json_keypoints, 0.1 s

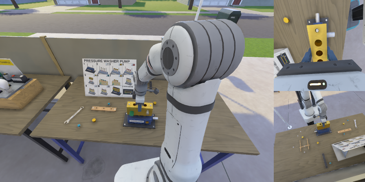R 445 34 160, 0 1 -100, -97 26 0, 47. Base. Camera 7 135 703, 73 -13 -67, -18 -98 0
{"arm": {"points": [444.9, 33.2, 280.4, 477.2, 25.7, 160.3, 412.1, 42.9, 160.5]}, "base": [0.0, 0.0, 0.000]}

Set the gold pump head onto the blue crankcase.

{"arm": {"points": [444.0, 32.6, 266.8, 471.4, 26.6, 146.6, 415.9, 41.2, 146.9]}, "base": [0.1, 0.0, 0.000]}
